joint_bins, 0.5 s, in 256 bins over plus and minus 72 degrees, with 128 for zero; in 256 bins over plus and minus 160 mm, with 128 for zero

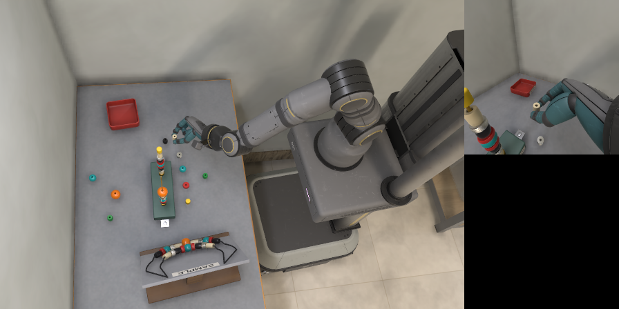R joints -14 23 -15 126 78 -33 19, 517 -105 881, 67 0 -74, 0 -100 0, 2, tips 13 28 104, 14 48 105, 6 37 53. Torso joints 510. Base. Camera 603 432 1959, -19 -38 -90, -97 22 11

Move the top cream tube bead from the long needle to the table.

143 157 132 123 87 121 171 0 128 128 128 128 128 128 128 128 128 128 128 128 128
